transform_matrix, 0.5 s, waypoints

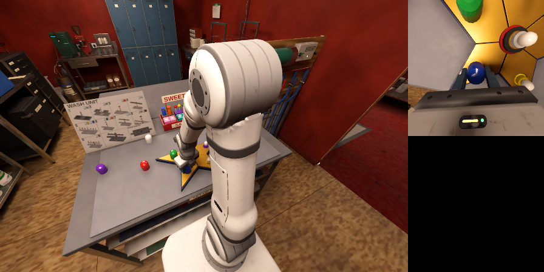R 395 15 937, 11 3 -99, 30 -95 0, 40. Base. Camera -1 114 1529, 66 -32 -68, -44 -90 0
matrix: 0.948 0.298 0.114 0.395 0.296 -0.954 0.034 0.015 0.119 0.002 -0.993 0.937; gripper: 0.040
base: 0.000 0.000 0.000

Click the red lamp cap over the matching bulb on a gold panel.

matrix: 0.948 0.300 0.104 0.395 0.298 -0.954 0.032 0.014 0.108 0.001 -0.994 0.939; gripper: 0.051
